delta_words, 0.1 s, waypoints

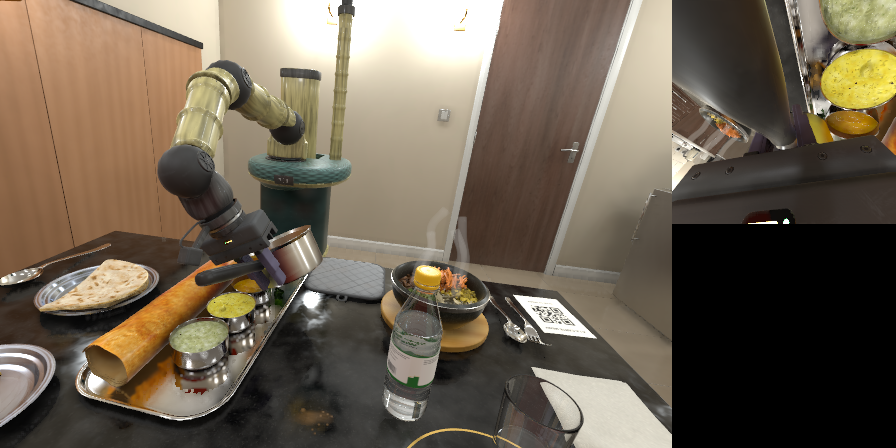R -92 283 504, 53 84 16, -84 48 25, 25. Camera 391, 3 32 95, 100 -8 0

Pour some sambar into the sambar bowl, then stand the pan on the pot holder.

R up 3 away 1 tipaway 1 close 25
